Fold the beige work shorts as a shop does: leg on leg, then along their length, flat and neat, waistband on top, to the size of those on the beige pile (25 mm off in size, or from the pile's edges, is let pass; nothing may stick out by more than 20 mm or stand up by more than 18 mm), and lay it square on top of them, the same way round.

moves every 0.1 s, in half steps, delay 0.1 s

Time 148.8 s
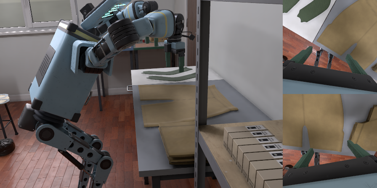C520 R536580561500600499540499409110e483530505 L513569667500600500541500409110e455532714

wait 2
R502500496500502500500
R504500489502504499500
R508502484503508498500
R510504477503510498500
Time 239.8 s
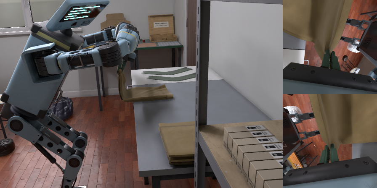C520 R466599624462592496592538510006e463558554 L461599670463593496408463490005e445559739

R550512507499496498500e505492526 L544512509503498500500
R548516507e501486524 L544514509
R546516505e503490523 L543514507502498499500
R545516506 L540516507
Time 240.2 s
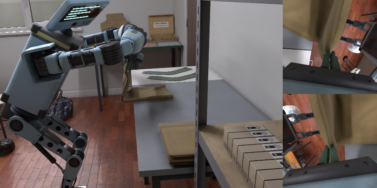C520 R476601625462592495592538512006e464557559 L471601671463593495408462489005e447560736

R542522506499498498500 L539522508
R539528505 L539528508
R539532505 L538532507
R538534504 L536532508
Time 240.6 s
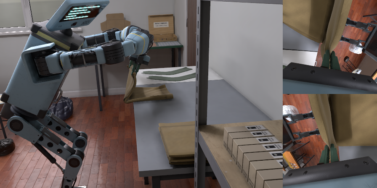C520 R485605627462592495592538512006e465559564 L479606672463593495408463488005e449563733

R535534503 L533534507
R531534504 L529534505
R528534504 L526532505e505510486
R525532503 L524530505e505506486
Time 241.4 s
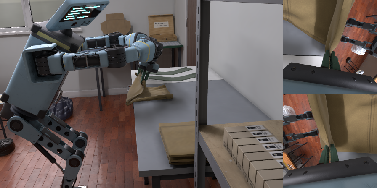C520 R497619628462592495592538512006e466566574 L491619674463593495408463488005e452568726

R514522502 L512524503
R513522500 L512522503
R510520500 L510520503
R508518501 L508518501
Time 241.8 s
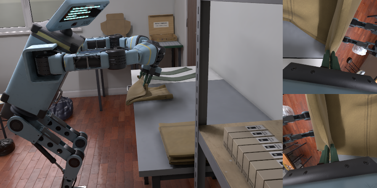C520 R500624629462592495592538512006e466569577 L494624675463593495408463488005e453571724

R508516501 L507516502
R507514500e499500508 L504514502
hold
L501502502
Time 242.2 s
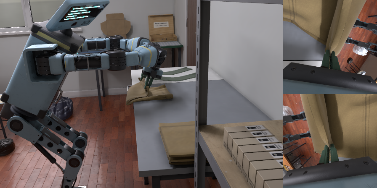C520 R501627629462592495592538512006e466571580 L495627675463593495408463488005e453573722

hold
R500500500
hold
R502502499502500499500 L501502502
R506508501500500497500 L507508502502500499500
R508512501500500497500 L510514503500500497500
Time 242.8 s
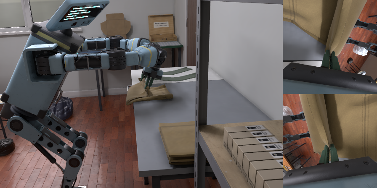C520 R502628629463593495592538512006e466570579 L495628675463593495408463488005e453573722

R508514501500500497500 L510514503500500497500
R508514501500500497500 L510514503502500496500
R510514500499500496500 L508514501
R510512500501500494509 L507512502501500494514
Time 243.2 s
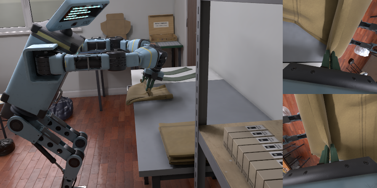C520 R503631629464593496593536512006e466572581 L497630675465593495407464488005e453574721

R508506501501500492500 L507506502501500492509
R506502501502500489516 L508502501502500489517
R507500502502500486500 L509500498502500486500
R508500501502500486510 L510502500502500486516
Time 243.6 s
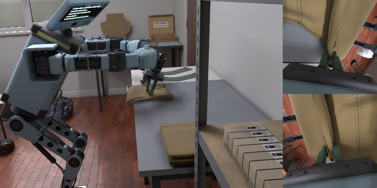C520 R505633629470595496595530512024e466572579 L499633676470595496405470488018e453575722

R511500502503500488500 L511500502503500488500e496488511
R512500503503498488509 L511500502502500489510e496488511
R511500502500500487500 L511500502500500487500
R511500502500500487510 L514500502502500486509
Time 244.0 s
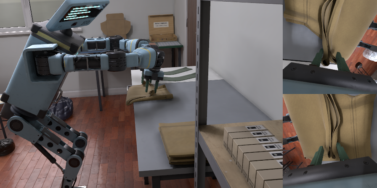C520 R508633630480598498597520513043e466571575 L501633676480598498403480487045e452573725

R512502503503500488500 L514500502502500486500
R516502501503500488500 L514500502502500489500
R517500502502500489500 L517502502502500489500
R520500503502500489500 L520500503502500489500
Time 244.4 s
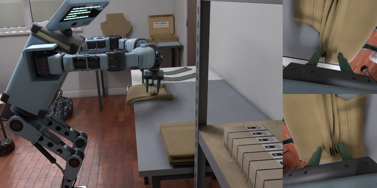C520 R511633630490599499599510513053e466570573 L504633676490599499401490487054e452572726

R521500504502500489500e499492498 L521500504502500489500
R522500503502500489505e501488504 L522500503502500489505
R524498505502500489500e498496501 L524500502500500487500
R525498503503500488497e501498502 L524498502500500487497
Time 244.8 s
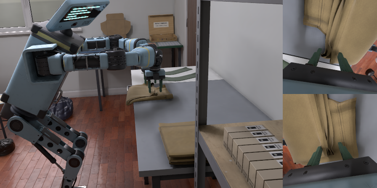C520 R515633631498600500599502513058e466569573 L509633677498600500401498487058e452572727

R522500503502500489500 L521500504503500488500
R520498503500500487500 L520498503503500488500
R512500503502500489500 L516498501502500489500
R511496502503500490500 L511496502500500490500
